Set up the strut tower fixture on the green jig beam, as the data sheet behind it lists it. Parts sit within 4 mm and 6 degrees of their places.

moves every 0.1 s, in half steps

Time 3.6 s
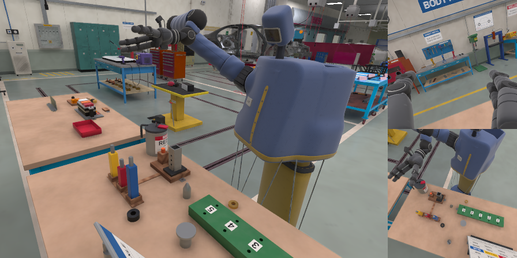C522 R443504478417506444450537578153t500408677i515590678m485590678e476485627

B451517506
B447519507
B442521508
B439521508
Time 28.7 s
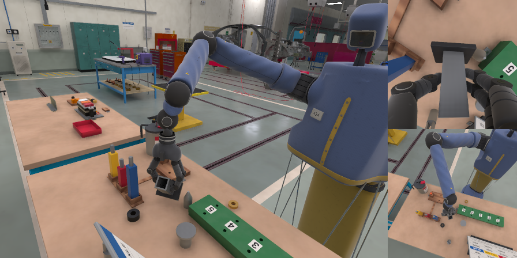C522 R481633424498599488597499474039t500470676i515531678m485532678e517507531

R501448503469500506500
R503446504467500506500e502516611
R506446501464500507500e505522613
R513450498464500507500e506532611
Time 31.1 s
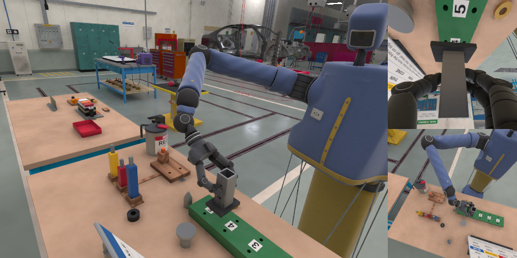C522 R534616398555565448572494569039t500470676i515531678m485532678e513523550

R541518484
R526516490
R518512492
R509504496
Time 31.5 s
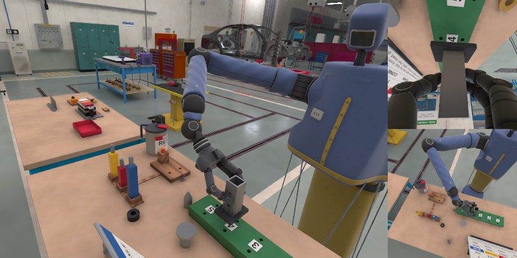C522 R540620395555565448572495569039t500470676i515531678m485532678e512527547

hold
hold
R503494499499498502500
R503498499497498501500
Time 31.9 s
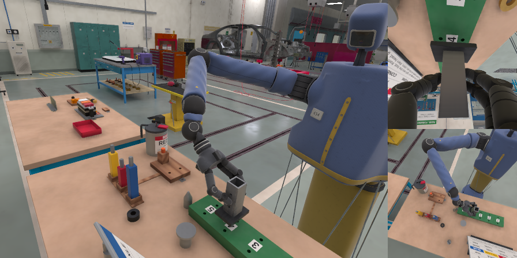C522 R540621395555565448572495569039t500470676i515531678m485532678e512527547

R503504499498500499500
R503506499498502499500
R504506497
R504504497498500499500e498508499
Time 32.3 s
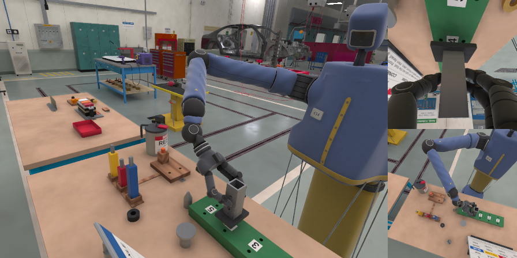C522 R540623395555564447572496569039t500470676i515531678m485532678e512529547

R504504497e498506499
R503504499497500501500e499512497
R503506499e498516499
R503506499498502499500e498514503
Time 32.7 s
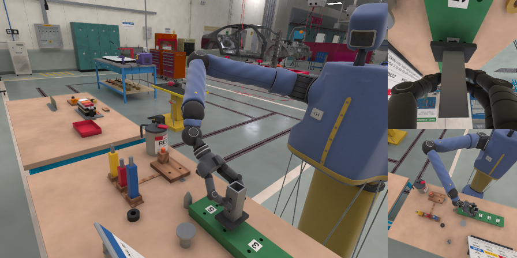C522 R541626395555563446572497569039t500470676i515531678m485532678e511531547

R503506499e498512503
R504506500498500499500e498512499
R503506499
R503504499
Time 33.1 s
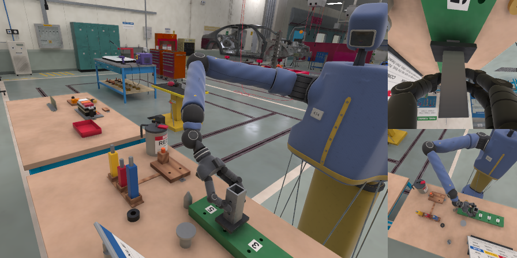C522 R541628395555562445572497569039t500470676i515531678m485532678e511533547

R503504499
R503504499
R503506499
R503506499
